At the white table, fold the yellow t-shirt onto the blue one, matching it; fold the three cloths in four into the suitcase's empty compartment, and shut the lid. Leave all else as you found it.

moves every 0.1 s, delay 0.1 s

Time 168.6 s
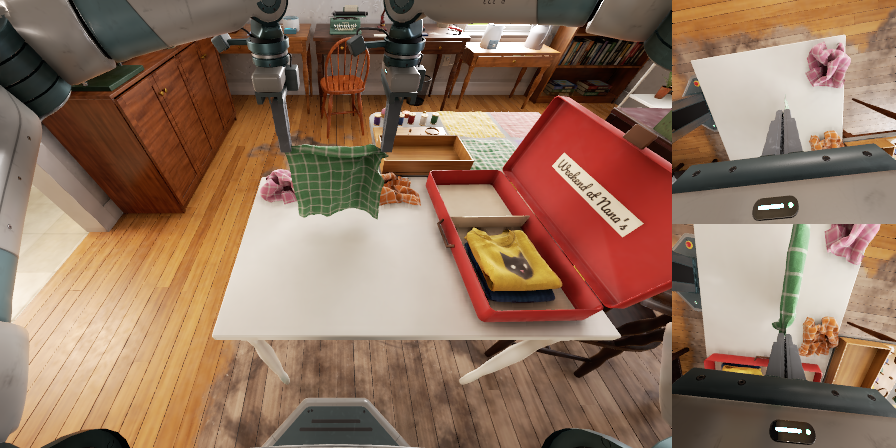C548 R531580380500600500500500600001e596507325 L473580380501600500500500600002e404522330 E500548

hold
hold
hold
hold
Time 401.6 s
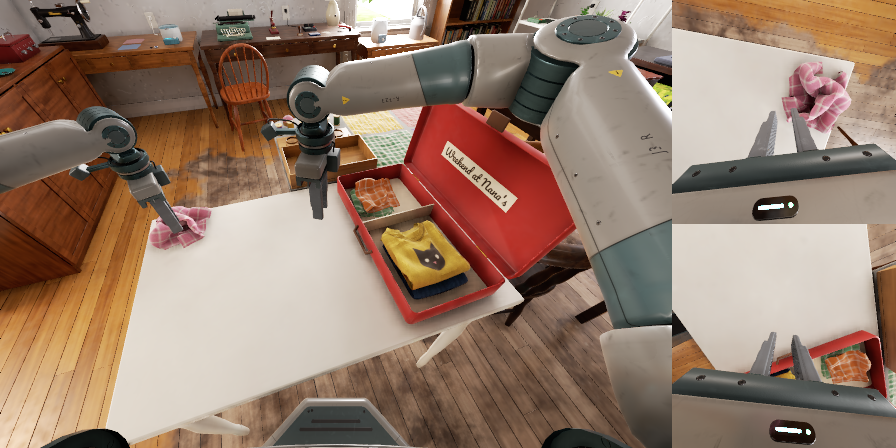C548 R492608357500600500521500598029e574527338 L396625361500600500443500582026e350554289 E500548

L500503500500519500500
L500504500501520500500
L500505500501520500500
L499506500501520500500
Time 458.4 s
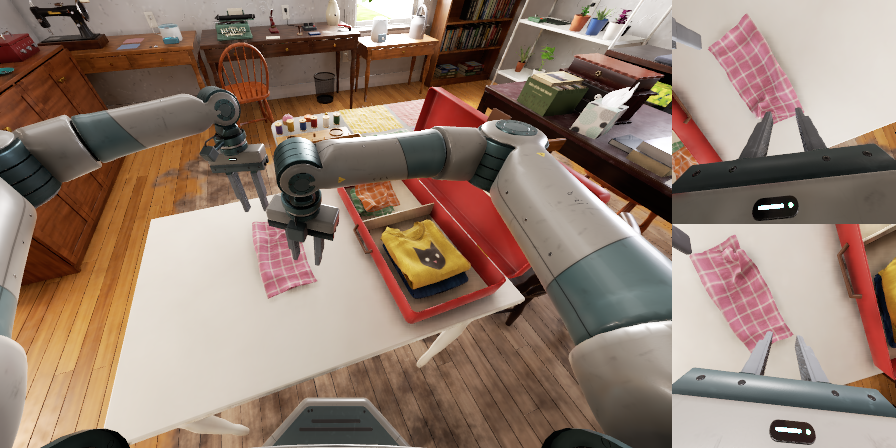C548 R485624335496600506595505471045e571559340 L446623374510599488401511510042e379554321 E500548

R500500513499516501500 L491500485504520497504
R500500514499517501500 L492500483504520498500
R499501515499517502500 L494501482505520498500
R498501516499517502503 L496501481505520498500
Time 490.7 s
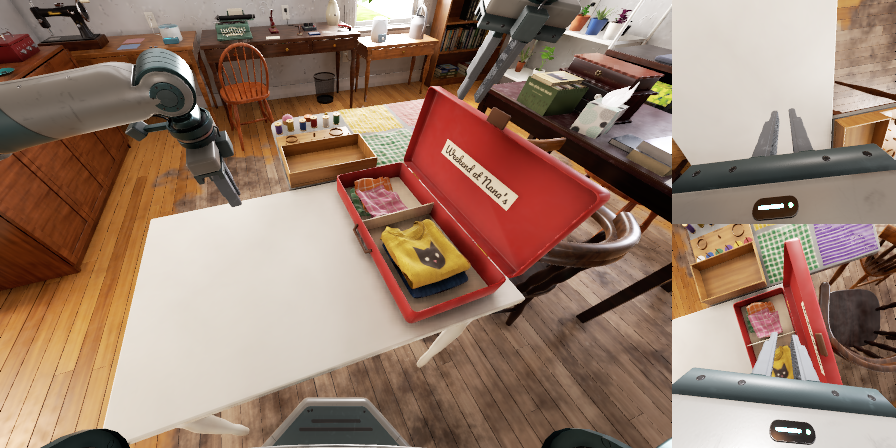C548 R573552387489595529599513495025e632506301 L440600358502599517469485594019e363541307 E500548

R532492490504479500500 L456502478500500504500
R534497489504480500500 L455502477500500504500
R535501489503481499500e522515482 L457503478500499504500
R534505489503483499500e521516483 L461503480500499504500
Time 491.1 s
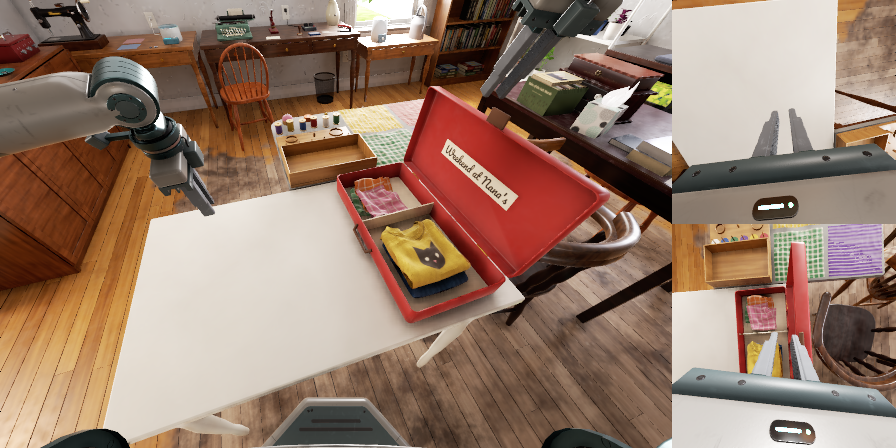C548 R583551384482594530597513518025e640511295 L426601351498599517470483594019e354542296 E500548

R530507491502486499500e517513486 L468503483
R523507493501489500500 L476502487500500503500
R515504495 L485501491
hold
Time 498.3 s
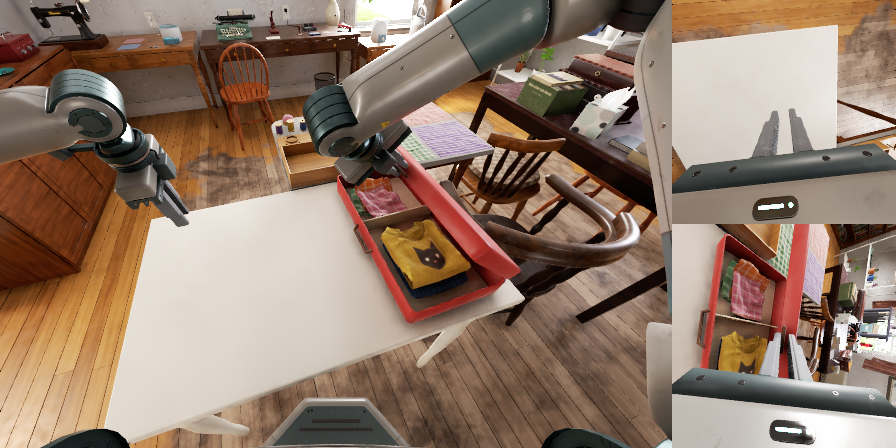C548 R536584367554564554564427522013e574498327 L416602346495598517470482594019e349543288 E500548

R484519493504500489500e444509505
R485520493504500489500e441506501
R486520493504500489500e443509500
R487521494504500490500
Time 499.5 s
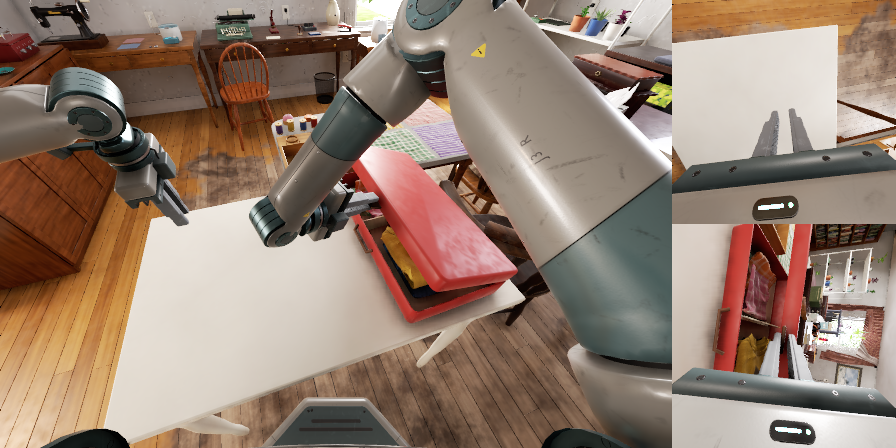C548 R523605362572536560536408512013e529519331 L416602346495598517470482594019e350543289 E500548

R493526496502499494503
R494526496502500494500
R494526497502500494500
R494527497502500495500
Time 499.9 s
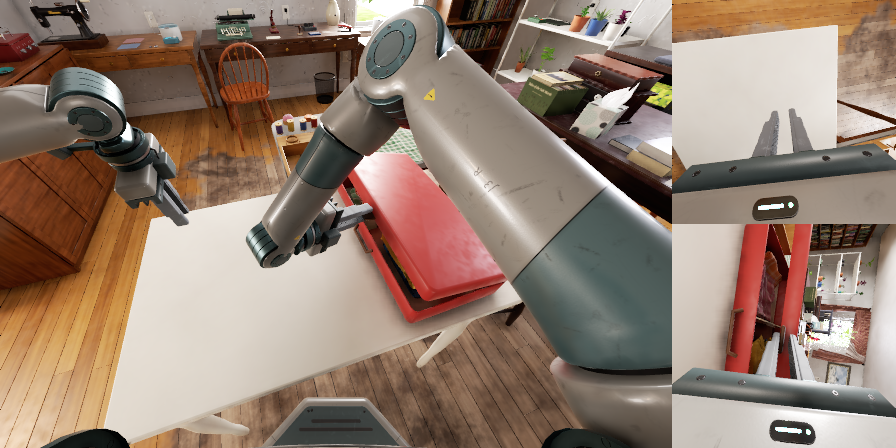C548 R521614361574529561529405510017e522529331 L417602346495598517470482594019e350543289 E500548

R495526497502499496500e487536501
R496525497502499496500e496537504
R498523498e499534504
R499518498501500498500e500527503
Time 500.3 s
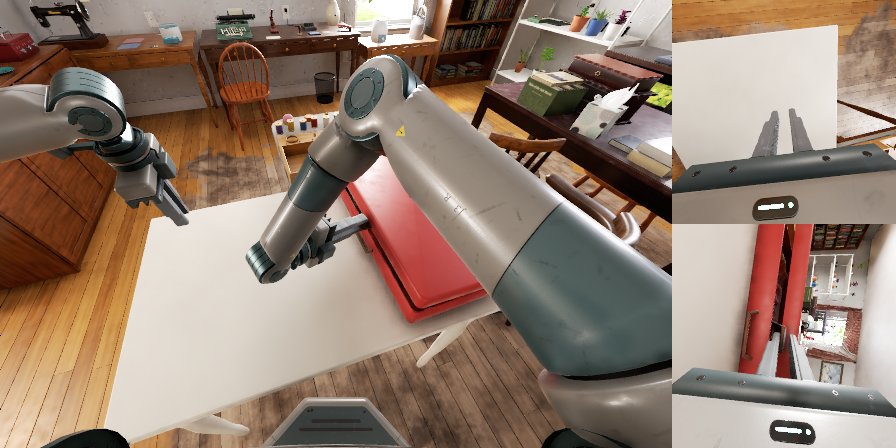C548 R519622360575524562524403508017e519540332 L417602346495598517470482594019e350543289 E500548

R500514499e498519501
hold
hold
hold
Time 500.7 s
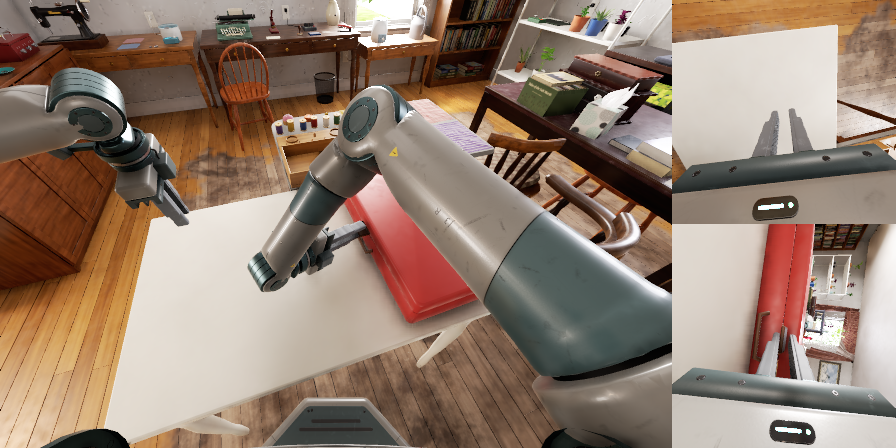C548 R519627360575523562523403508017e518545332 L417602346495598517470482594019e350543289 E500548

hold
hold
R498499496500500500506 L501499499500500500504
R493498492500500501508 L501499499500500500506
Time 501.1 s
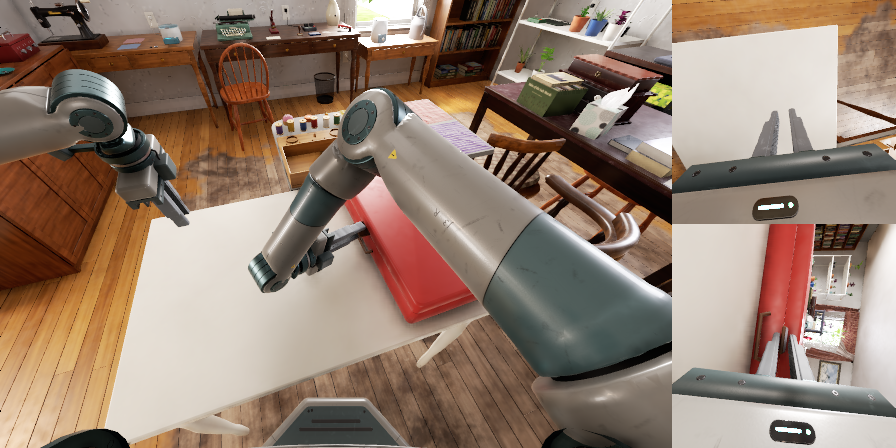C548 R518627360575523562523403508023e518545332 L417602346495598517470482594022e350543289 E500548

R487496487499500502500
R481493483498500505510 L501498499500500500509
R479487481497500509500
R480482480495500513510 L501498499500500500511
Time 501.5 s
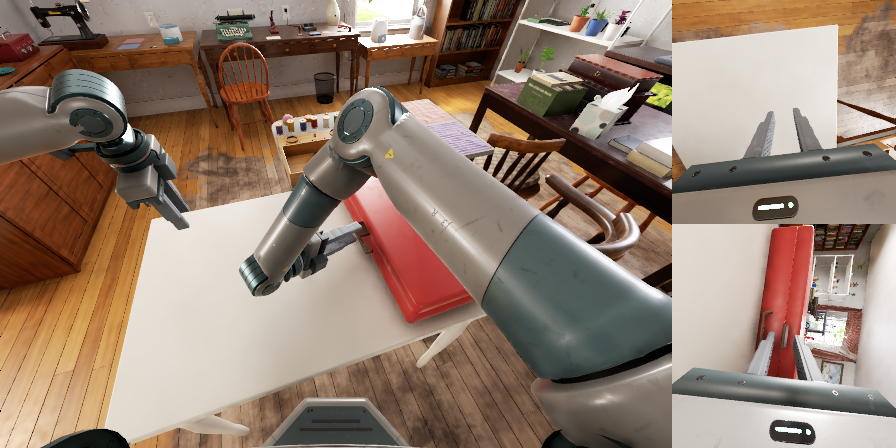C548 R513626356574527561527404509035e516543331 L417602346495598517470483594034e350543289 E500548

R483476481494500517500
R486471482494500518509 L501499499500500500509
R489469483494500519500
R491468483494500519508e528456501 L501499499500500500508
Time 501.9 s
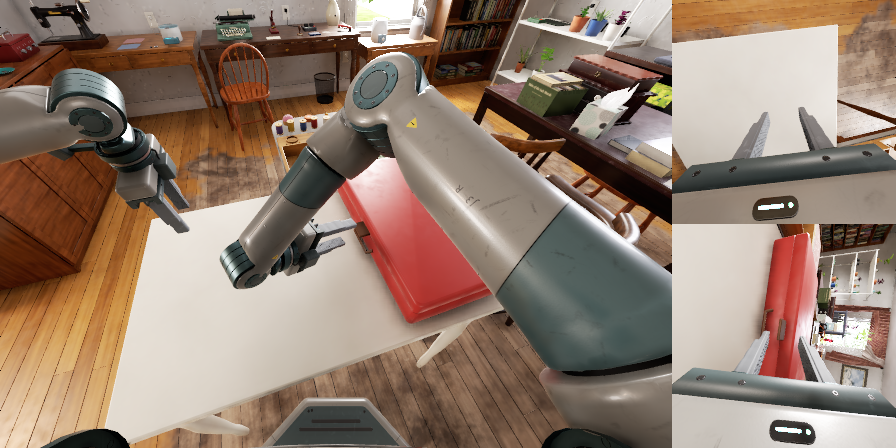C548 R508618350567544559545412516054e523532332 L417602346495598517470483594054e350543289 E500548

R494469483494501519500e530454499
R495469483494501519509e530453496 L501499499500500500509
R497470482493501519500e535456496
R498470482493500519506e538457495 L501499499500500500506
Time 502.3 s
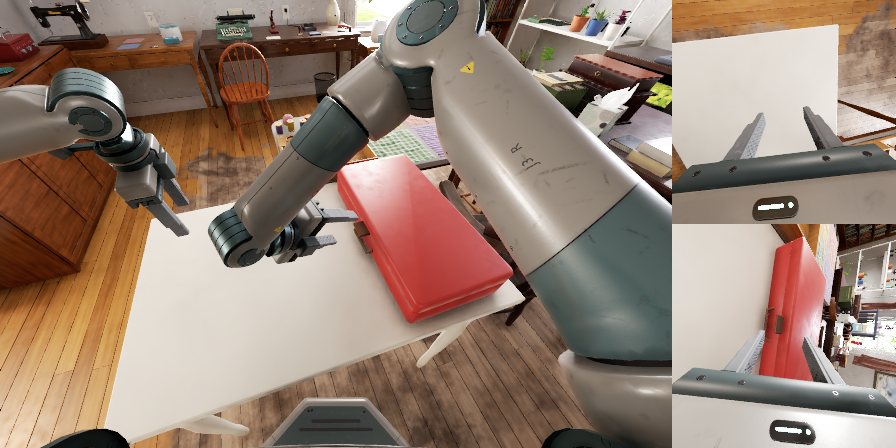C548 R506608345556561556562424521071e532517332 L417602346495599516470483594071e350543289 E500548

R500473483494500518500e538464495
R501475485495500516503 L501498499500500501503
R502480488496500513500
R502485491496500509500
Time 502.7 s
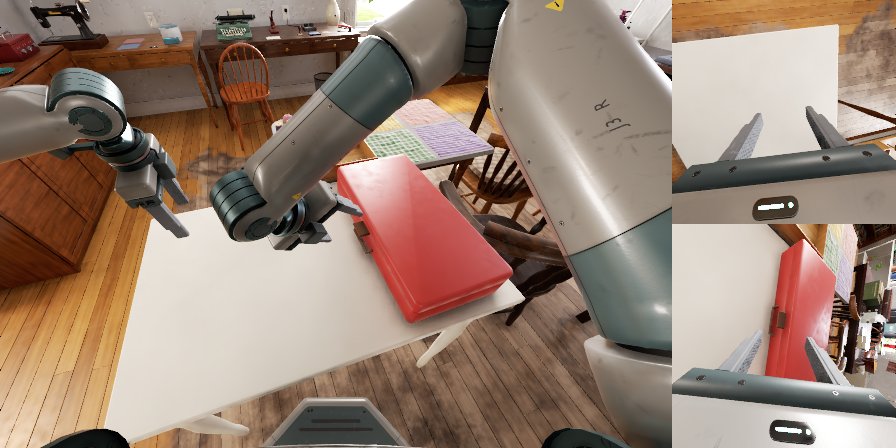C548 R505601341545573552573437525080e542508331 L416602346495599516470483594080e350543289 E500548

R502491494497500506500 L501499499
R502495496
hold
hold
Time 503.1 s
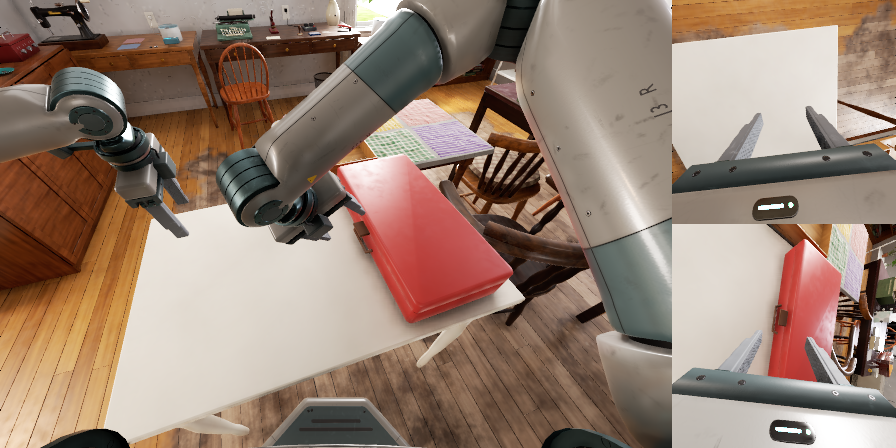C548 R506598339540577550577443527080e549505330 L416602346495599516470483594080e350543289 E500548

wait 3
L502499499
hold
L503499500
hold
hold
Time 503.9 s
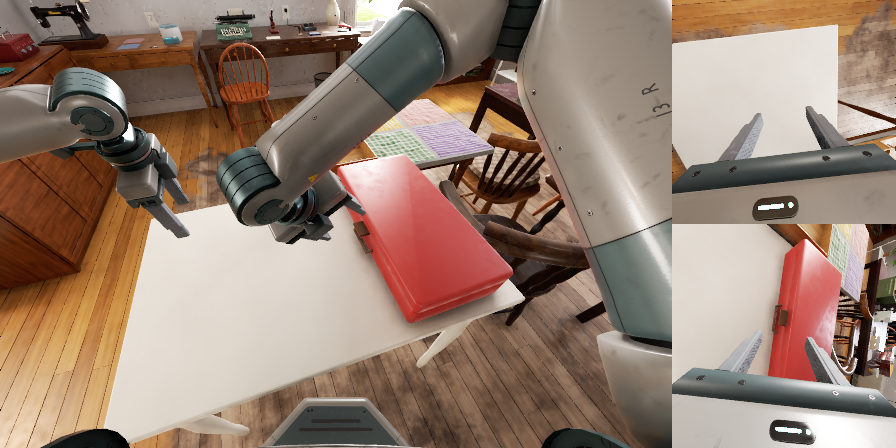C548 R506598339540577550577443527080e549505330 L417602347494599516470483594080e350543289 E500548

L501498499
hold
hold
hold
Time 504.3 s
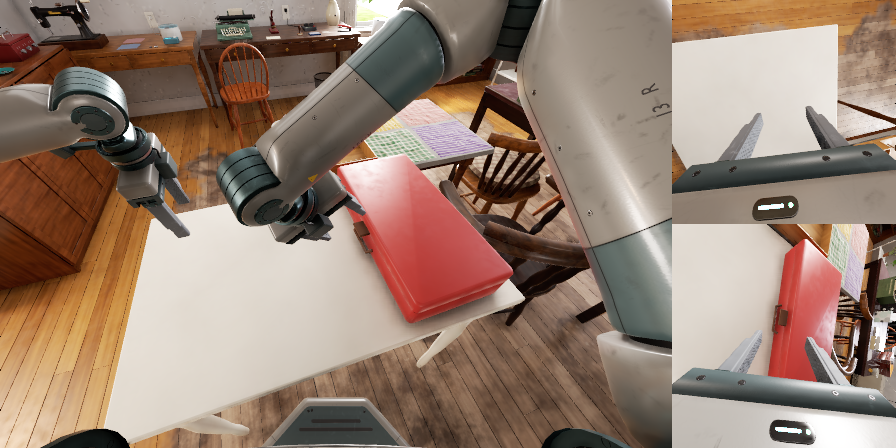C548 R506598339540577550577443527080e549505330 L417602347494599516470483594080e350543289 E500548

L501499499
hold
hold
hold
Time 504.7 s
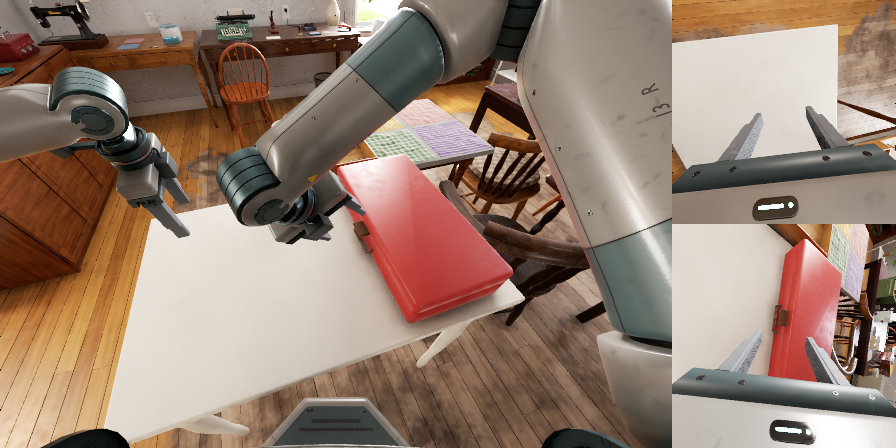C548 R506598339540577550577443527080e549505330 L417602347494599516470483594080e350543289 E500548

done
